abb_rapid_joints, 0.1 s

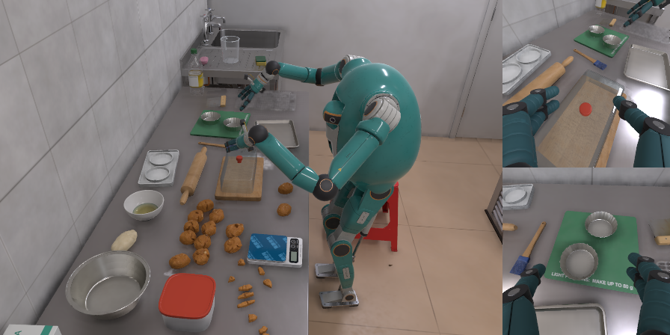R joints 20 60 -1 114 48 -74 117, 514 -401 144, 65 1 -76, 1 -100 0, 122, tips 0 -70 146, 12 69 147, -12 69 147. L joints 46 40 -20 101 -102 71 -116, 525 82 182, 29 -73 -62, -93 -38 1, 79, tips 0 49 146, 12 -47 146, -12 -48 147. Torso joints 483. Base. Camera 507 1561 1078, -2 -83 -56, -100 2 -1
T_ROB_R: MoveAbsJ [19.8,59.9,-1.1,114.0,47.7,-74.5,117.2], vmax, fine, tool0;
T_ROB_R: g_MoveTo 121.5;
T_ROB_R: Set_thumb [0.0,-70.0,145.8];
T_ROB_R: Set_index [11.5,68.6,146.5];
T_ROB_R: Set_middle [-11.5,68.6,146.5];
T_ROB_L: MoveAbsJ [45.5,40.1,-19.7,101.3,-101.5,70.6,-115.9], vmax, fine, tool0;
T_ROB_L: g_MoveTo 79.3;
T_ROB_L: Set_thumb [0.0,48.7,145.6];
T_ROB_L: Set_index [11.5,-47.3,146.4];
T_ROB_L: Set_middle [-11.5,-48.0,146.8];
Set_torso [483.4];
Set_base [0.0,0.0,0.0];

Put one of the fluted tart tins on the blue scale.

T_ROB_R: MoveAbsJ [22.9,58.4,-4.2,112.2,47.4,-75.3,116.5], vmax, fine, tool0;
T_ROB_R: g_MoveTo 121.2;
T_ROB_R: Set_thumb [0.0,-69.7,145.0];
T_ROB_R: Set_index [11.5,68.4,146.3];
T_ROB_R: Set_middle [-11.5,68.4,146.3];
T_ROB_L: g_MoveTo 79.4;
T_ROB_L: Set_thumb [0.0,48.9,145.5];
T_ROB_L: Set_index [11.5,-47.7,146.4];
T_ROB_L: Set_middle [-11.5,-48.4,146.7];
